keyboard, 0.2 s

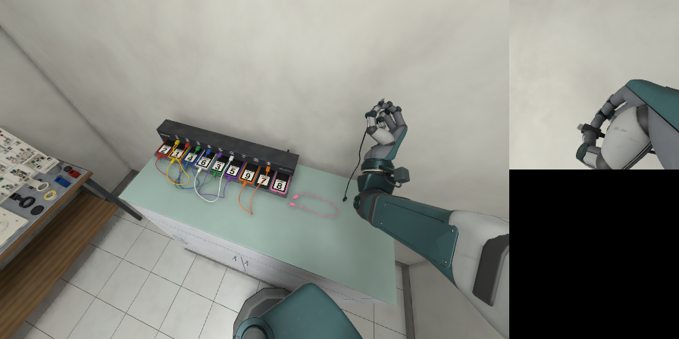R 285 275 381, -41 -52 75, 88 0 48, 1, tips 20 35 107, 18 57 107, 6 45 63. Base. Head 60 55. Camera 784, 0 82 57, 100 0 0

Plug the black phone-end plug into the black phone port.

> a40 r3 s13 q4 x1
